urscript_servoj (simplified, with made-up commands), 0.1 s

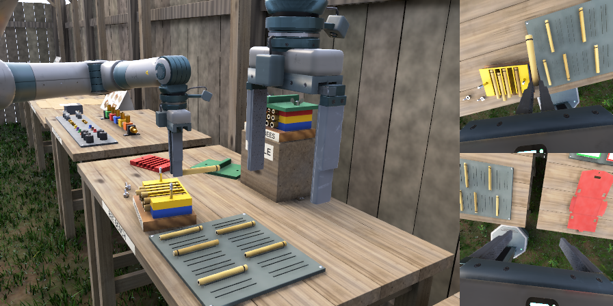R joints -21 133 26 116 126 -72 38, 482 -362 321, 0 0 -100, 0 -100 0, 128. L joints 87 38 -81 115 -90 97 -111, 545 161 163, 1 0 -100, -12 -99 0, 15. Torso joints 708. Base. Camera 159 -754 495, 49 82 -28, 86 -51 2
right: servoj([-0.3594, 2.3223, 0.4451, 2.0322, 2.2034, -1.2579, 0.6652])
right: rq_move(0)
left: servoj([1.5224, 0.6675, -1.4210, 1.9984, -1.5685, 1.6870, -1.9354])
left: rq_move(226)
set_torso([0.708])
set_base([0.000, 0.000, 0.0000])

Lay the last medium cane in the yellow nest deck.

right: servoj([-0.3601, 2.3235, 0.4453, 2.0320, 2.2030, -1.2578, 0.6657])
left: servoj([1.4846, 0.8600, -1.4124, 2.1596, -1.5678, 1.6787, -1.9987])
left: rq_move(238)
set_base([0.000, 0.000, -0.0001])
